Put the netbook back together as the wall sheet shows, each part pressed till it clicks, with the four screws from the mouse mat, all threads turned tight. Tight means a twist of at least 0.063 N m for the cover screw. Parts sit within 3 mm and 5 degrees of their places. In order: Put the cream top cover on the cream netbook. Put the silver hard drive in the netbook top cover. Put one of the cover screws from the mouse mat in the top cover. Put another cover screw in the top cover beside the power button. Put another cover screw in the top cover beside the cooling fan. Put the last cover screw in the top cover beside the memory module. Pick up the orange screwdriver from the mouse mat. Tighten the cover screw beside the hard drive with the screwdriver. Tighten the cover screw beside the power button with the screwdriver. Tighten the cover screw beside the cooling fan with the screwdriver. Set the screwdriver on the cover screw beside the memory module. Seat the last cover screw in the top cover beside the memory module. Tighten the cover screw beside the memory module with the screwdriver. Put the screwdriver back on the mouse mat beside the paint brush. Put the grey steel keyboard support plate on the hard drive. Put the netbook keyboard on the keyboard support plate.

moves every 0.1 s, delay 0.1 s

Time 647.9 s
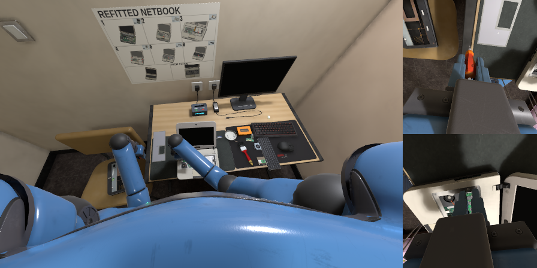C560 R466706322500600500493500600011e525645269 L411685317499600509600501506020e441651241 E495560

R500500500
hold
hold
R500502500
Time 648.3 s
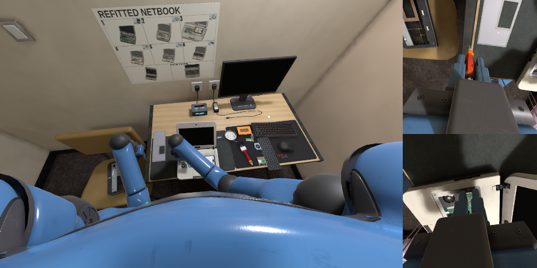C560 R466706322500600500494500600011e526645269 L411685317499600509600500506020e441651242 E495560

R500505499
R500506499
R501504499
R500502500
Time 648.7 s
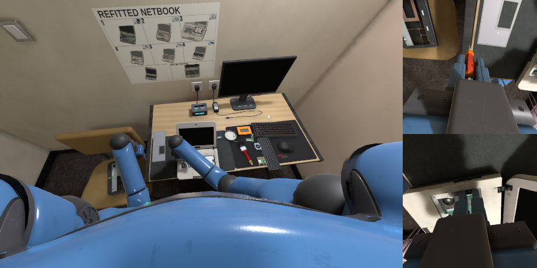C560 R466708322500600500494500600011e526645269 L411685317499600509600501506020e441651241 E495560

hold
hold
R500500500500499500497
hold
hold
